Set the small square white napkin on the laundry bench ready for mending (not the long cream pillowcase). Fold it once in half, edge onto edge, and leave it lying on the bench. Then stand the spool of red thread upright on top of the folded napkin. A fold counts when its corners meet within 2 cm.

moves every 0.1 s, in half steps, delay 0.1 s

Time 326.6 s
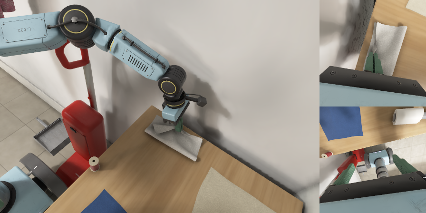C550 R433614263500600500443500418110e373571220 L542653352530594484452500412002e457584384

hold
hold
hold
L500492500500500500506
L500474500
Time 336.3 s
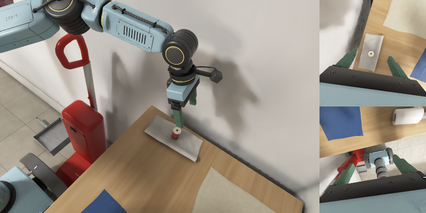C550 R433614263500600500443500418110e373571220 L540620344530594484452500412090e453570380

hold
hold
hold
hold
hold
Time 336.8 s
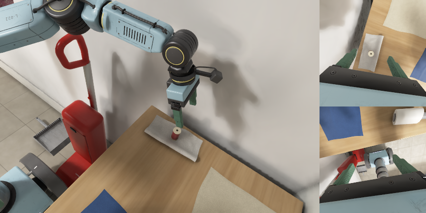C550 R433614263500600500443500418110e373571220 L540620344530594484452500412090e453570380

hold
hold
hold
hold
hold
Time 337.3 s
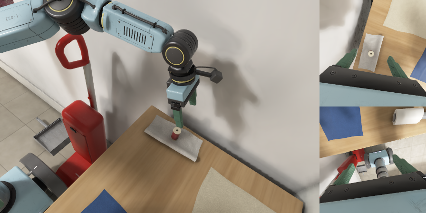C550 R433614263500600500443500418110e373571220 L540620344530594484452500412090e453570380

done
